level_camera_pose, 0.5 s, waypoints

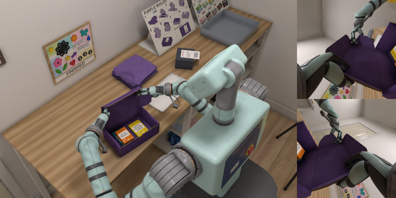R -28 999 957, -72 64 27, -69 -65 -33, 44, tips 12 11 105, 18 68 105, 3 66 105. L -198 999 822, -10 64 76, -48 64 -60, 29, tips 9 -18 104, 17 -59 105, 4 -61 105. Base. Camera 1974, 0 73 68, 100 0 0
R493750489428564527431435467044t500500500i500500500m500500500 L450750456490564576452564440029t500500500i500500500m500500500 B500500500

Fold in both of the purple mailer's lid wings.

R491751486433562541431428498044t502502501m500504501 L455751456476563574481572433031t503501500i500498500m500499501
